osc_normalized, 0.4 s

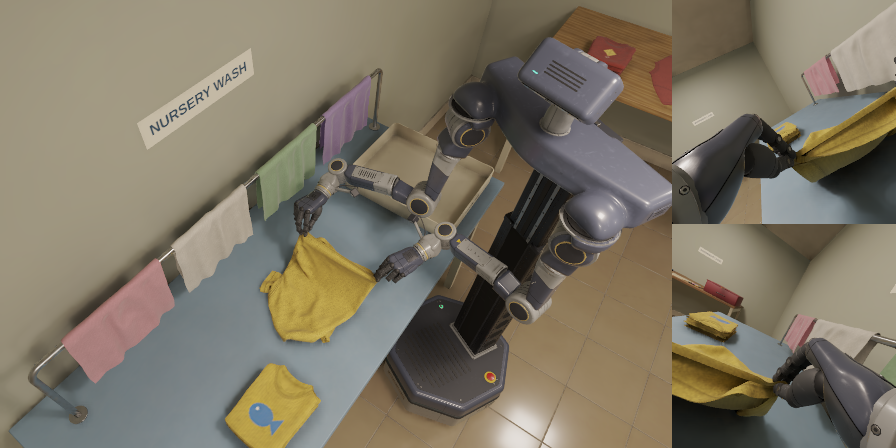R 514 -349 951, 49 38 -78, 77 24 60, 0, tips 15 37 125, 23 48 125, 6 48 126, -10 43 56, -22 42 51. L 377 -94 953, 62 -7 -78, -78 -20 -60, 0, tips 15 -41 125, 24 -47 125, 8 -51 126, -10 -43 56, -22 -42 51. Base. Camera 869 534 2218, -29 -54 -79, -90 44 3

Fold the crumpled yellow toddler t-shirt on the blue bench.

[-0.268, -0.146, -0.263, -0.008, 0.022, -0.002, 1.00, 0.000, 0.000, 0.000, 0.000, 0.000, 0.000, 0.000, 0.000, 0.000, 0.000, 0.000, 0.000, 0.000, 0.000, 0.000, -0.267, -0.149, -0.265, -0.002, 0.023, -0.024, 1.00, 0.000, 0.000, 0.000, 0.000, 0.000, 0.000, 0.000, 0.000, 0.000, 0.000, 0.000, 0.000, 0.000, 0.000, 0.000, 0.000, 0.000, 0.000]
